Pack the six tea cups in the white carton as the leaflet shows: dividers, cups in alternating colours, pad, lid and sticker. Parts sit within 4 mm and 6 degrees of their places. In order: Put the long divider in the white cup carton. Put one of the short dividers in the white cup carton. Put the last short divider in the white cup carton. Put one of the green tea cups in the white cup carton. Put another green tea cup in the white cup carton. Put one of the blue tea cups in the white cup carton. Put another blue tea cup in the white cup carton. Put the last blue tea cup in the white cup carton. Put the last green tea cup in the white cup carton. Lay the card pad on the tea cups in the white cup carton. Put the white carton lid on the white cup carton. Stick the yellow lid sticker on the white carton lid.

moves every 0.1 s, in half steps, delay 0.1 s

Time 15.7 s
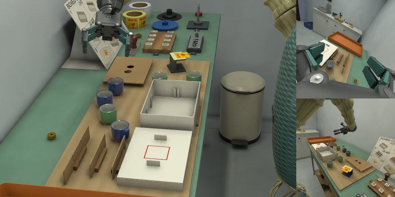C528 R467637589499532405401487497112e567569690

hold
B496500494
B487500480
B475501463
R508494503 B466502448
B461502442
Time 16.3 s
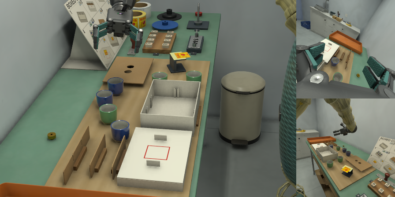C528 R477638601492532406401487505112e580569693

R501500501 B461502443
B465502449
B473501461
R497500497 B485500480
R492504494
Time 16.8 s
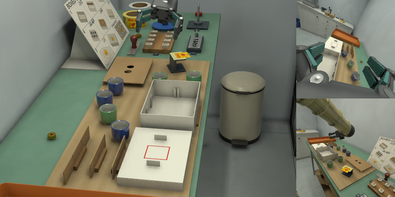C528 R506637626474532409404487523112e626569697

R490506496
hold
hold
hold
hold
